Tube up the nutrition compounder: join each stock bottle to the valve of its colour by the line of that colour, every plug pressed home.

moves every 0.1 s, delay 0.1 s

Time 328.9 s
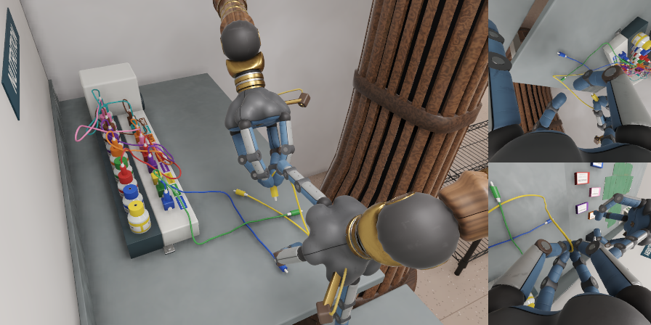C539 R518622392522574437450453427000t500489679i511500679m500509679r491500678e497561541 L533632358474579556409500457026t500523662i643500660m500477663r354500658e638519336

hold
R500500504 L500499504
hold
R500499503 L500498503
hold
hold
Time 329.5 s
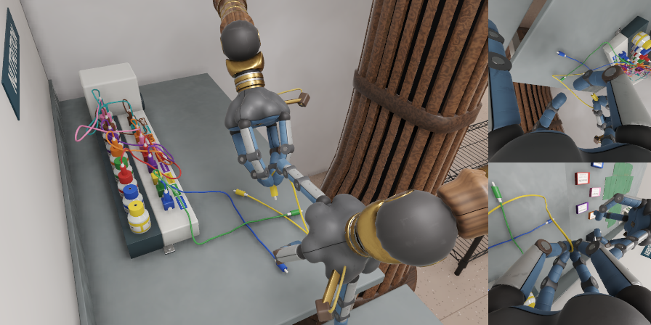C539 R518622393522574437450453427000t500489679i511500679m500509679r491500678e497561541 L533632359474579556409500458026t500523662i643500660m500477663r354500658e637519336

R493500507502501500500
R485500515504501501500 L501500502500499500500
R472500526508502503500e482487508 L501500504499498500500
R462501535512503503500e477482509 L501501508498496499500
R458502538513503503500e477480508 L502505516496490497500e506497500
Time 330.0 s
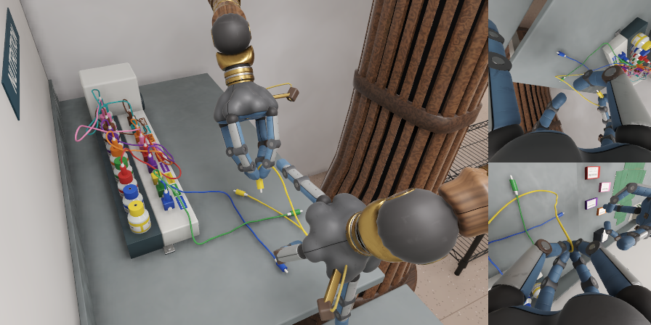C539 R509623400518580443450458424000t500489679i511500679m500509679r491500678e494558544 L533632360473579555410500455026t500523662i643500660m500477663r354500658e638519336

R460502537513502503500 L503509524494484496500e507492497
R464502533512502503500 L503510528493482495500e502487494
R472501525510502503500 L503508527494483495500e496489494
R479500519508501502500 L503507525495484495500e499502501
R482501517507501502500 L503508524495485495500e508518510
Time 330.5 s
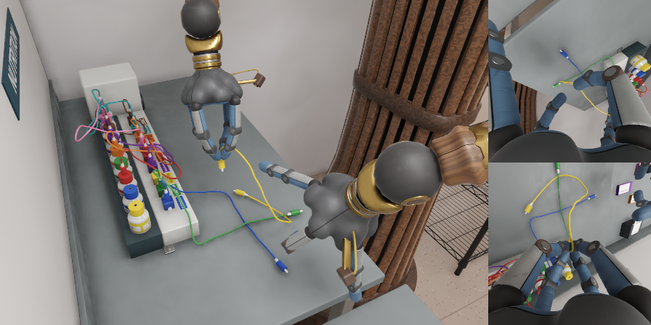C539 R489625417512591460448471419000t500489679i511500679m500509679r491500678e484549549 L534637371467587538427502432026t500523662i643500660m500477663r354500658e640514334

R482501517506502502500 L503508524495485495500e516533520
R482500518506502502500 L502508524495484495500e517539526
R479500521507501502500 L502510528494481493500e512543531
R473502523509501502500 L502514535494477490500
R468503525510502503500 L502516539494474489500
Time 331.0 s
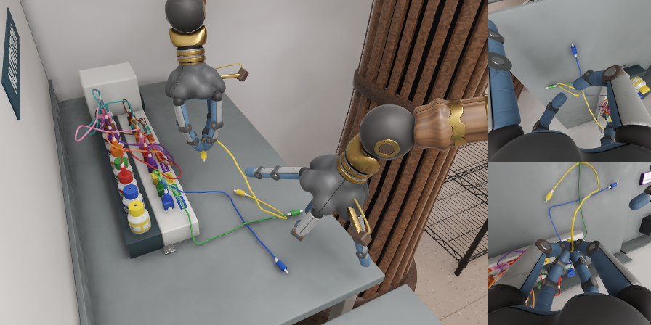C539 R478625427508596472447480418000t500489679i511500679m500509679r491500678e479544551 L535643384468593519453502412026t500523662i643500660m500477663r354500658e648530345

R465505523511503503500 L501517540495472488500
R462507515510503503500 L502517543496469486500
R461509507510502503500e485485475 L503519546497468485500e470544544
R462513500509501503500e487487469 L503519545499470485500e461530529
R465517492506501502500e492492465 L503518540500473486500e463524526
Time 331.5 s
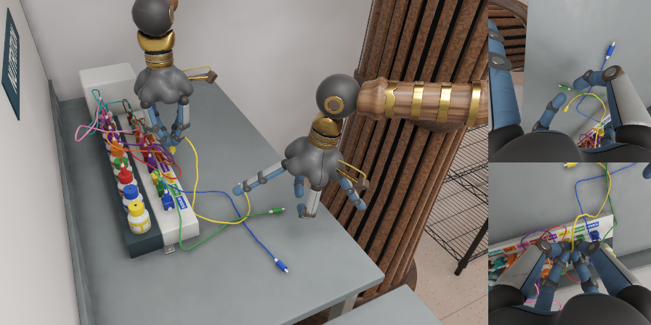C539 R457630436502599490444493417000t500489679i511500679m500509679r491500678e472537545 L536653407487599501507502400026t500523662i643500660m500477663r354500658e643557369

R475517491504501501500 L503513529500480490500e474517521
R487512494 L503506516500489494500
R497506498 L503502506
L503500503501499500500
hold
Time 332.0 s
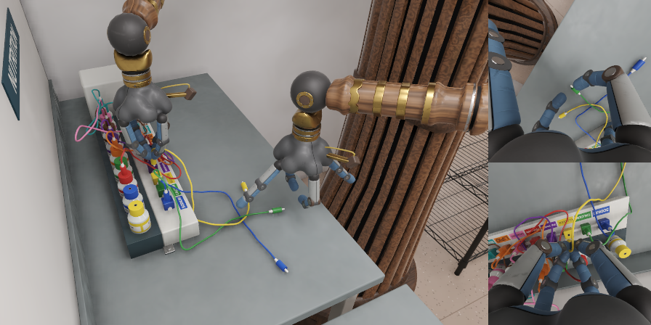C539 R448637433501600495443497418000t500489679i511500679m500509679r491500678e471535533 L537658417500600500532500405026t500523662i643500660m500477663r354500658e632564378

hold
hold
hold
hold
hold
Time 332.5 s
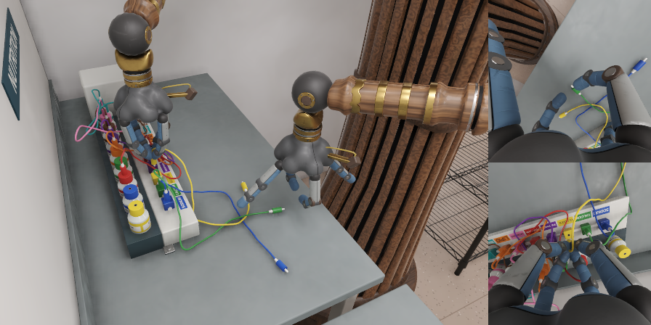C539 R448637433501600495443496418000t500489679i511500679m500509679r491500678e471535533 L538658417500600500533500405026t500523662i643500660m500477663r354500658e632564378

R502499500 L501500500
hold
hold
L500500500
R501502501 L497503501500502500500
R501506501 L493507502500505500500
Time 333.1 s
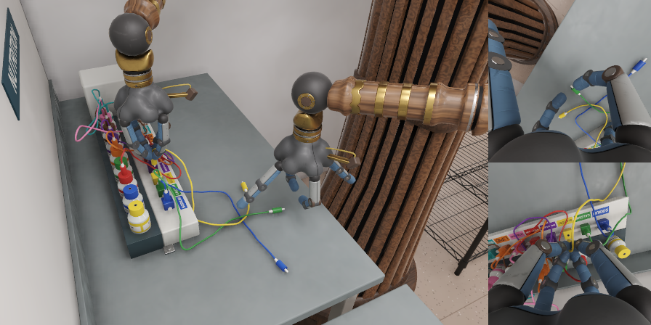C539 R448637432501600495443496418000t500489679i511500679m500509679r491500678e471535533 L537658416500600500532500405026t500523662i643500660m500477663r354500658e632564378

R501510501 L485513503500509500500
R501512500 L480519503499511500500
R501511501 L480522504499511500500
R501508501 L483523504500510501500
R501506501 L490519502500506501500
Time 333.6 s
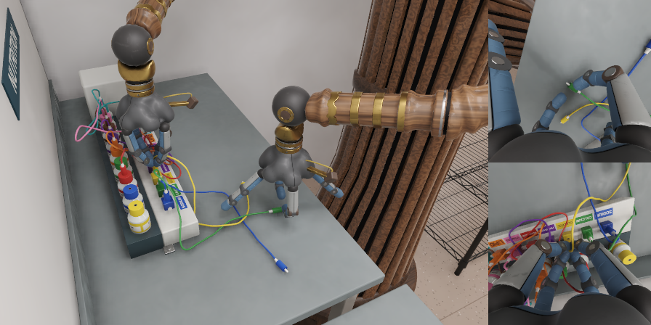C539 R448643432501600495443496418000t500489679i511500679m500509679r491500678e473537532 L528668418501600500515500401026t500523662i643500660m500477663r354500658e622566381

R502505501 L496514501t500498501i503500498m500503500
R502504501 L500509500500501501500t500496501m500505500
R502504501500500501500 L501505500t500495500m500505500
R501503500 Lt500495500m500505500
Lt500495500m500505500
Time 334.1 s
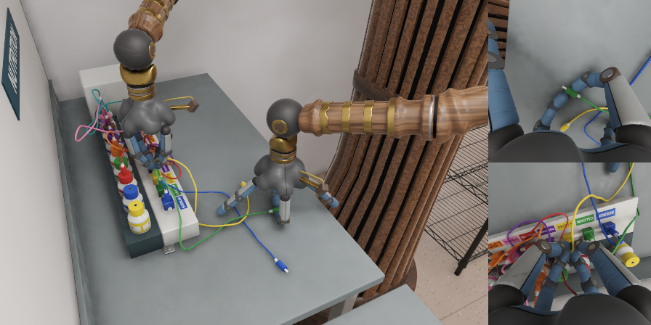C539 R448645432500600495443496418000t500489679i510500679m500509679r491500678e473538531 L526674418500600500511500401017t500518663i645500658m500482663r354500658e617567383

Lt500495500m500505500
Lt500495500m500505500
Lt500494495i497500503m500510492r502500501
Lt500487488i493500506m499521482r505500504
Lt500482482i492500506m499528472r508500506
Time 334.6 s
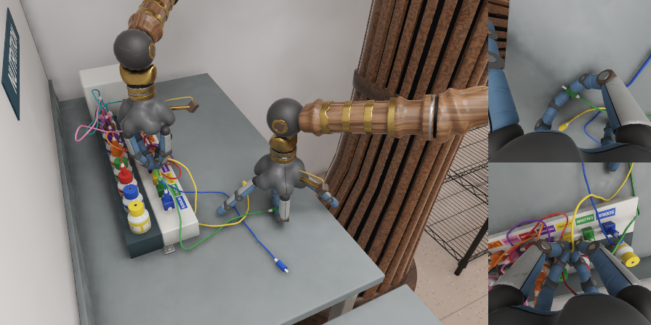C539 R448645432500600495443496418000t500489679i510500679m500509679r491500678e473538531 L526674418500600500511500401008t500514663i645500659m501486663r356500659e617567383

Lt500483484i492500506m499527475r508500506
Lt500483486i492500506m499527476r508500506
Li492500505r508500506
Li492500505r508500506
L501500500i492500505r508500505
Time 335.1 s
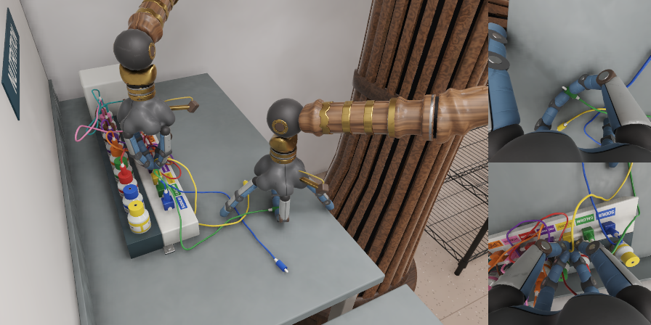C539 R448645432500600495443496418000t500489679i510500679m500509679r491500678e473538531 L526674418500600500511500401006t500513661i635500666m501487661r363500665e618567383

Li492500505r508500505
hold
R501503501 Li492500505r508501505
R502504501
R502506501
R502508501
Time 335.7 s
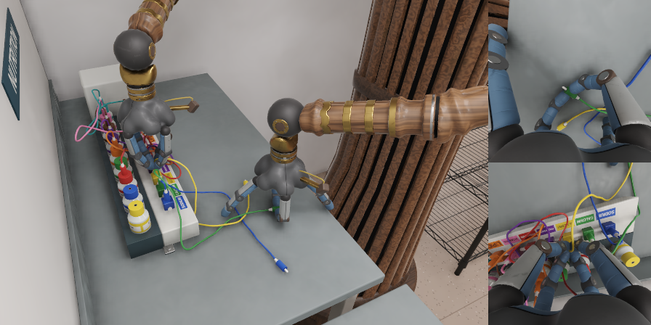C539 R448645432500600495443496418000t500489679i510500679m500509679r491500678e474538531 L526674418499600500511500401006t500513661i634500666m501487661r366500666e618567383

R502510501 Li492500505m499527477r508500505
R502509501
R503509502
hold
hold
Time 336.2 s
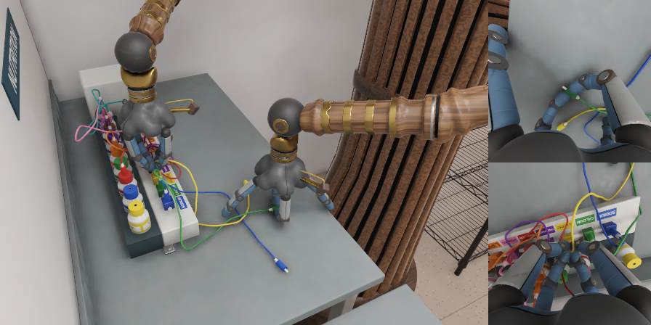C539 R448646432500600494443495418000t500489678i510500679m500509679r492500678e474539530 L526673418499600500511500401006t500513661i634500667m501487661r366500667e618567383

hold
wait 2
R503508501 L500496499500501500500
R503506501 L500488498500503501500
R503504502t500512491i480500486m500481486r517500487 L499476492500509506500t500483485i492500505r508500505e511489480
R503502502t500498497i498500495m500500495r499500496 L498465486501517512500i492500505r508500505e520479465
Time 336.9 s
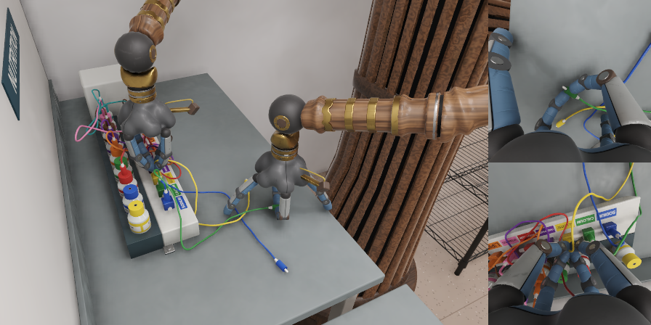C539 R448646432500600495443495418000t500489678i510500679m500509679r492500678e474539530 L526670418497600500507500400006t500513661i627500671m501487661r373500671e618566381

R503500502t500488500i511500499m500513500r486500501 L498459479502524517500i492500504r508500504
R503498501t500487501i514500500m501516501r484499502e498497498 L498459477504528519500i491500504r508500504
R502494501t500489502i515500502m501516502r485499503e496495499 L498461477506528519500
R501490502t500496501i507500502m500507502r494500502e497495500 L498467479508525517500
R501488502t500500501i501500501r499500501e497496501 L498471481508523514500
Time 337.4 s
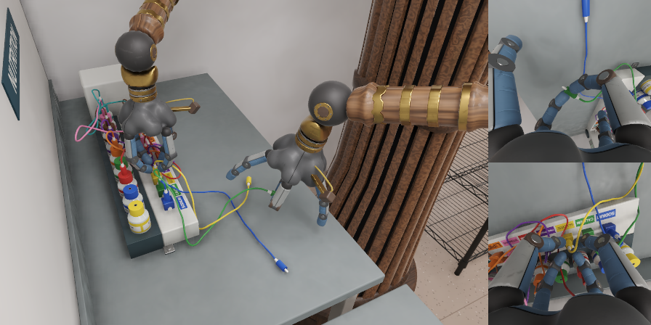C539 R449645432500600495443496418029t500476678i524500678m500524678r476500678e473538531 L523649407469594514462501408006t500513661i616500676m501487661r383500677e632548357

R500488502m500499500e497496502 L496472482508522513500
R502489502499500499500e498497503 L496476485508518511500
R504490502498500499500m500499500 L497482489507513508500
R506491502498499499500 L498486492506510506500
R507491503498499499500 L498488493506509505500e472464481
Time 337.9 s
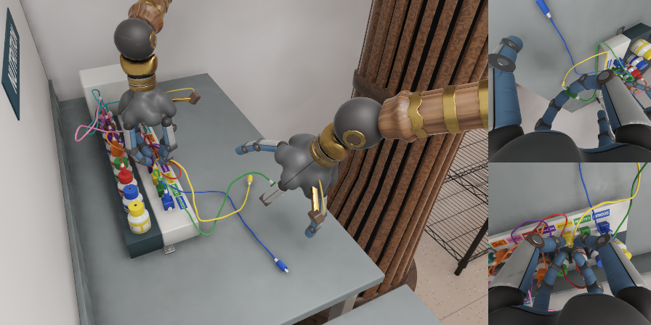C539 R450639432501600493444495418029t500476679i524500679m500524679r476500679e472537534 L521637399460584537434501425006t500513661i616500676m501487661r384500677e630523337

R507491502497500500500 L498488492505509504500e480474487
R507491502497500500500 L497488492505509504500e495491496
R507491502498499499500 L498488494505510505500e512509504
R507491502498499499500 L498488495505510505500e522523511
R516489502495499498500 L497488495506511505500e524535519
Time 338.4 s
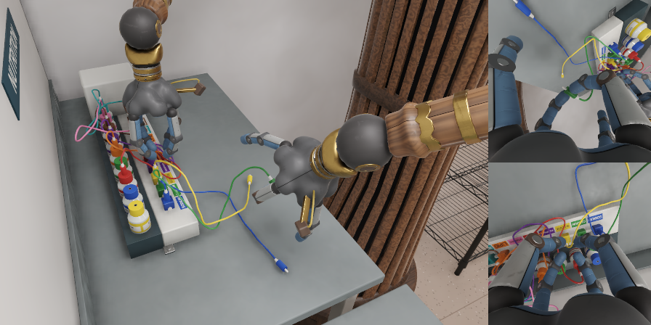C539 R453635433502599489445492417028t500476679i524500679m500524679r476500679e472537540 L520631395461576551422501438006t500513661i616500676m501487661r384500677e626513332

R536483502487497496500 L493487495509515506500e516545526
R554478503480495494500e516512550 L490491501510516507500e500541525
R563478504476494493500e518508555 L491500510507510505500e488527516
R565480502476494493500e525512550 L492507514502504502500e485515509
R564484496478494493500 L495508510
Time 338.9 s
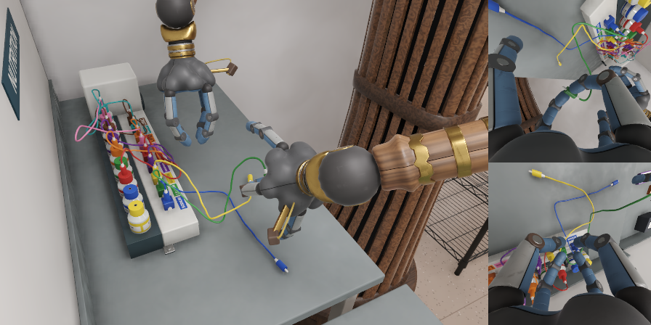C539 R478624433512591460449471419028t500476679i524500679m500524679r476500679e479541561 L516627396467564569410500456006t500513661i616500676m501487661r384500677e631530342

R559490486481494494500 L498504504500500500500
R549499471487496495500 L500501501
R539505460493498497500
R530504456497499498500
R523499460
